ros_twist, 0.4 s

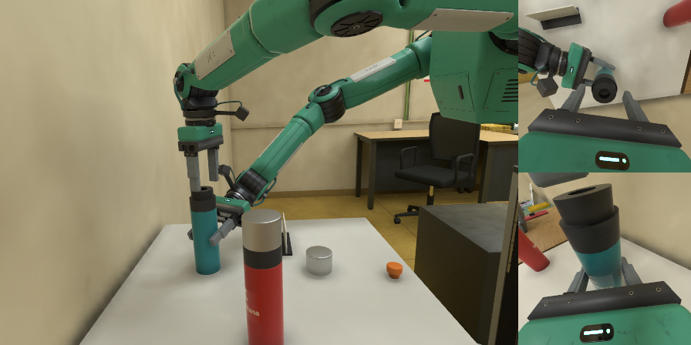R 708 250 84, 35 88 -34, 93 -37 0, 57. L 696 244 214, 0 0 -100, 14 99 0, 72. Camera 439 885 388, 20 -95 -23, -98 -20 -4

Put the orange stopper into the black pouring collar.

right_twist: {linear: {x: 0.000, y: 0.000, z: 0.000}, angular: {x: 0.00, y: 0.00, z: 0.00}}
right_gripper: {position: 0.040}
left_twist: {linear: {x: -0.233, y: -0.014, z: -0.001}, angular: {x: 0.00, y: -0.02, z: 0.18}}
left_gripper: {position: 0.053}
